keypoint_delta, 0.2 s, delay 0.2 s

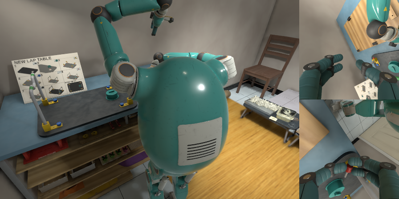R -33 524 942, -38 80 -47, 8 -48 -88, 4, tips 0 -13 130, 12 6 129, -12 11 131. L 22 162 1021, -19 65 73, -16 71 -68, 27, tips 0 23 145, 12 -21 147, -12 -21 147. Base. Camera 1466, -1 54 84, 100 1 0

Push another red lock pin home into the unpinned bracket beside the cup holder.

R464489471516519539534538548t500503498i500500500m500496498 L500500500t500500500i500500500m500500500 B500500500
